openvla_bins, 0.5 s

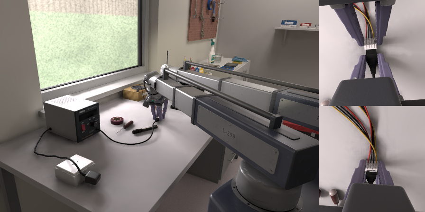R 6 52 1239, -16 99 5, 92 17 -36, 23. L -9 62 1202, 10 77 63, 93 16 -34, 22. Camera 494, 3 -94 -35

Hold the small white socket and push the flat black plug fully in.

128 128 127 127 128 128 1 129 126 133 128 129 129 0
